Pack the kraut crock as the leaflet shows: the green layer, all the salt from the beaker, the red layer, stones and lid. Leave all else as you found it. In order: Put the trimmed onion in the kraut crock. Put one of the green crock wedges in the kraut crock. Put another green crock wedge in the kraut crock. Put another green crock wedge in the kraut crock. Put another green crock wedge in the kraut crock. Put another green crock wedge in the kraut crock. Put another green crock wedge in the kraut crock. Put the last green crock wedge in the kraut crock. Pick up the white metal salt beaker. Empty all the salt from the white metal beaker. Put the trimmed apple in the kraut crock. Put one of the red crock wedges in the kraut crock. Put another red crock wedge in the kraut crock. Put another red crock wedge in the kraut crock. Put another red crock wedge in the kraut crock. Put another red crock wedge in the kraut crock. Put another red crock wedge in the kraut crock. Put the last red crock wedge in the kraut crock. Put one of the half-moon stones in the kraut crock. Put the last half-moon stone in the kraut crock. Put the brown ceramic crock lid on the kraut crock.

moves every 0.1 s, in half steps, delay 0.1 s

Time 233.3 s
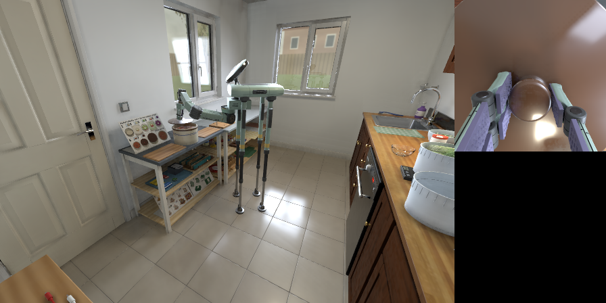C524 R386620714481598508539500592040e442591633

R553494435e561504447
R530494463e543492468
R512492486e523488486
hold
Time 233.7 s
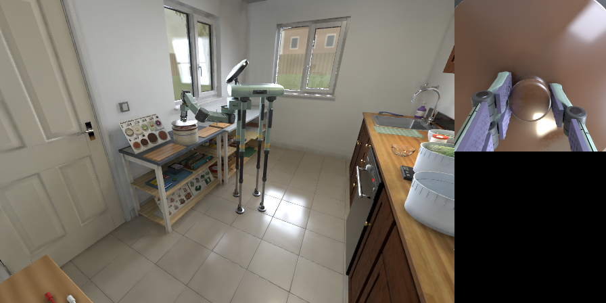C524 R396620702482598508539500592040e452591625

hold
hold
hold
R503490499
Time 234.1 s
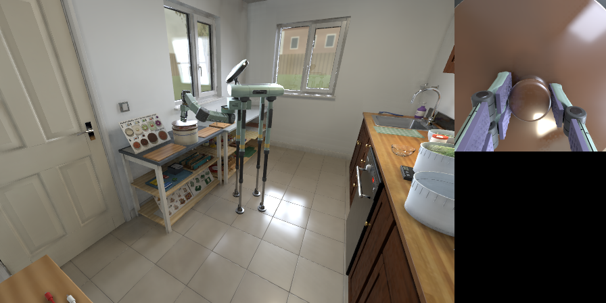C524 R396620702482598508539500592040e452591625

hold
hold
hold
hold
hold
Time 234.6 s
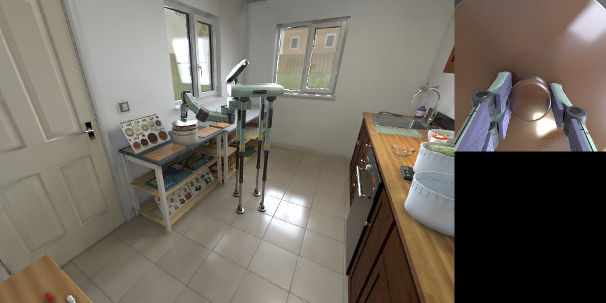C524 R396620702482598508539500592040e452591625

hold
hold
hold
hold
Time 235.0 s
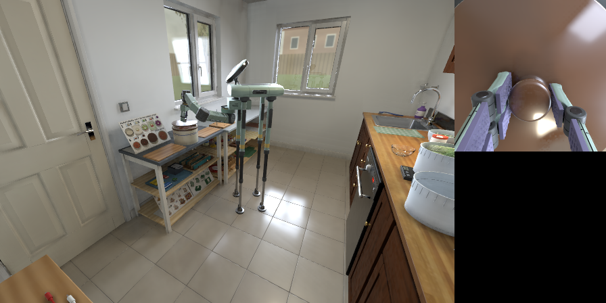C524 R396620702482598508539500592040e452591625

R501502498
R501514498
R502518501
R502516501
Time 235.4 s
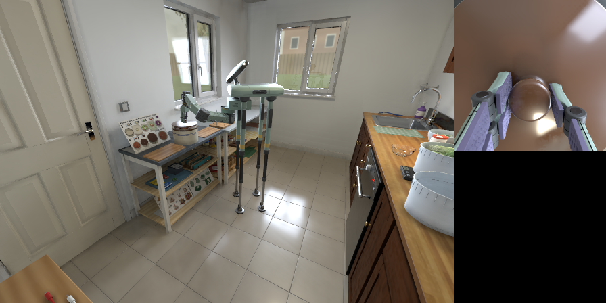C524 R396624702482598508539500592040e452593624

R502514501
R503510499
R503502499
hold
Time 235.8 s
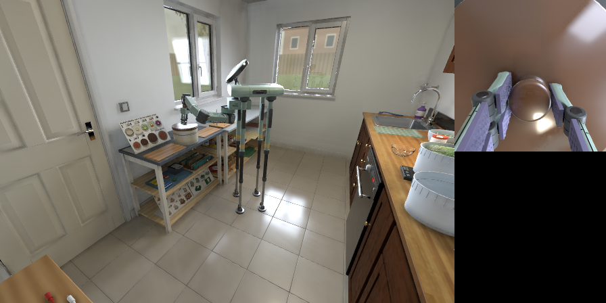C524 R396627702482598508539500592040e452595624

hold
hold
hold
hold
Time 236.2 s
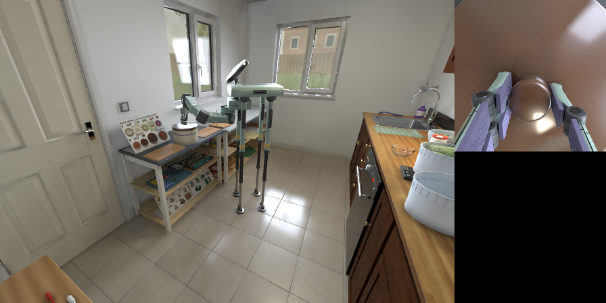C524 R396627702482598508539500592040e452595624

hold
hold
hold
hold
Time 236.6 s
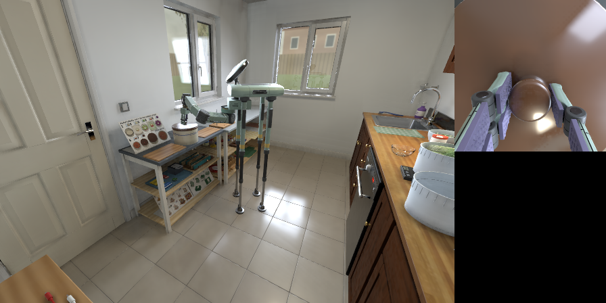C524 R396627702482598508539500592040e452595624

hold
hold
R500504500500500500530
hold
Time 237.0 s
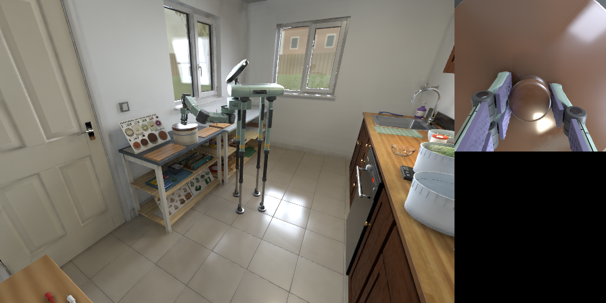C524 R396627702482598508539500592040e452595624

hold
hold
hold
hold
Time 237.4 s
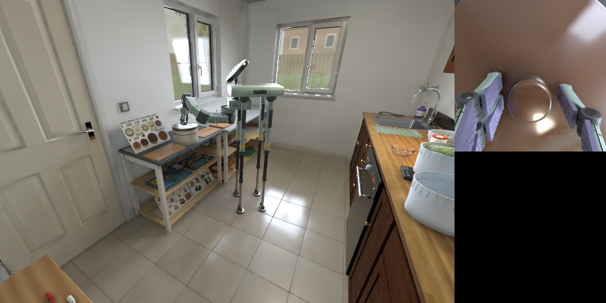C524 R396628702482598508539500592069e452595623

hold
hold
R503492499
R505476498
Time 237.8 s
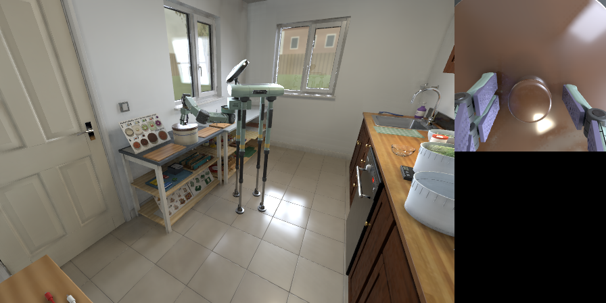C524 R396627702482598508539500592070e452595623

R511454494
R523432490
R542426483
R568442472e557466478
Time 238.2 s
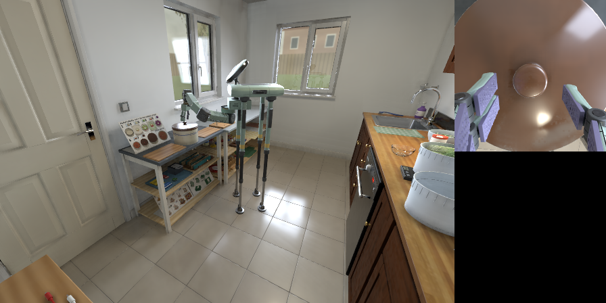C524 R401615700482598508539500592070e455589623

R586462464e585464466
R591474462e588478465
R581480466
R557488476
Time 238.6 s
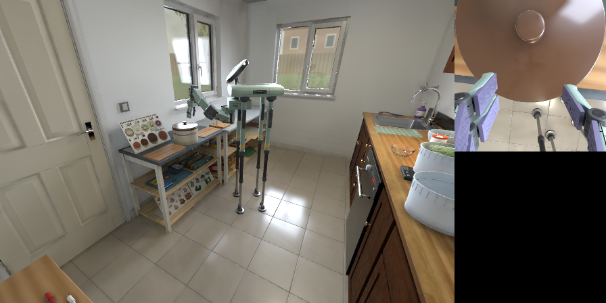C524 R419608692481598508539500592070e472585616

R537494485
hold
hold
R500500500
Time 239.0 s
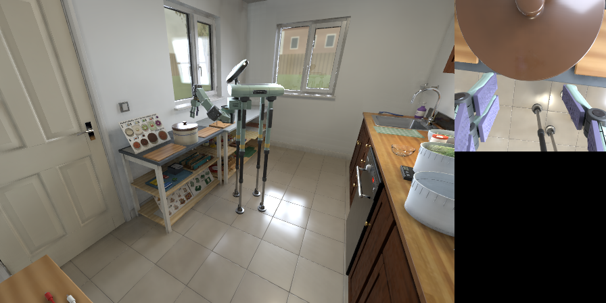C524 R424607690482598508539500592070e476586614

hold
hold
hold
hold
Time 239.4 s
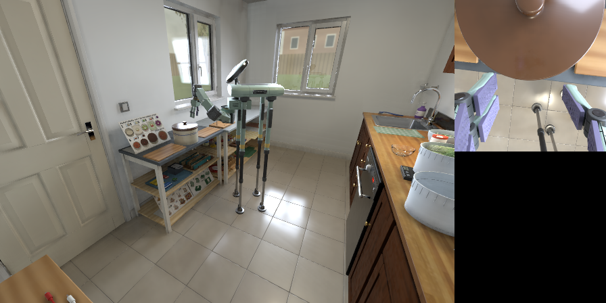C524 R424607690482598508539500592070e476586614

hold
hold
hold
hold
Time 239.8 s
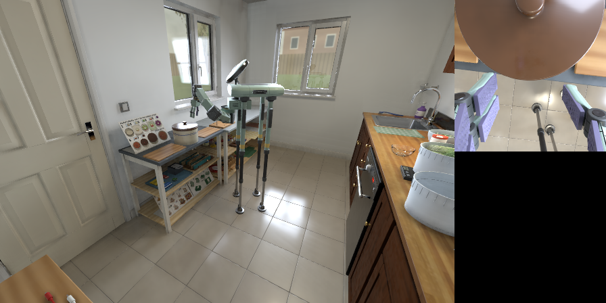C524 R424607690482598508539500592070e476586614

hold
hold
hold
hold
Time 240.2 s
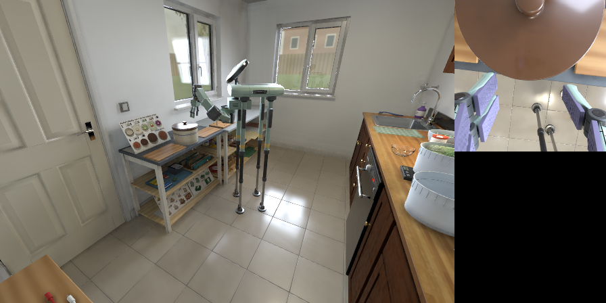C524 R424607690482598508539500592070e476586614

done
